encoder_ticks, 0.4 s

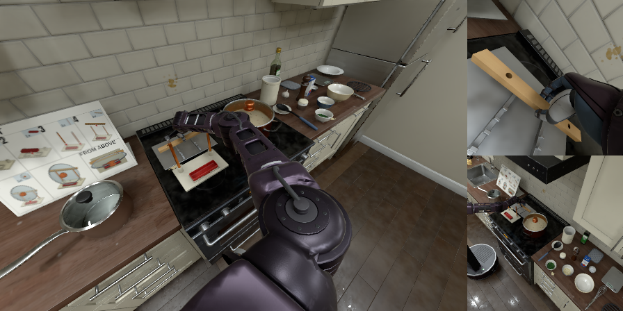R joints 74 42 -91 50 56 -41 40, 667 -373 52, 4 -13 -99, 97 -25 7, 17, tips 12 24 104, 20 53 106, 5 54 105, -8 33 52, -17 33 46. Torso joints 774. Base. Camera 100 -66 578, 41 -53 -74, -79 -61 0
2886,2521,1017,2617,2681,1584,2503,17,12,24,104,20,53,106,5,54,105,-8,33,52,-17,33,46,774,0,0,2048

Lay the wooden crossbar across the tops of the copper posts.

2997,2586,1023,2743,2715,1456,2482,2,14,43,98,18,42,102,5,47,102,-8,33,50,-17,33,45,775,0,0,2048
